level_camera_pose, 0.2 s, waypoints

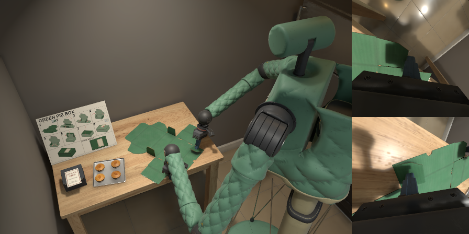R 89 1437 1337, -25 91 -34, -54 -42 -73, 0. L -72 1455 1116, -5 100 -7, -59 -9 -80, 0. Base. Camera 1466, -2 66 75, 100 3 0
R522859584475591466446458427000 L482864529495600493441491420000 B500500500

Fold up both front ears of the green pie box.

R522862583475591466446458427000 L482864530495600493441491420001
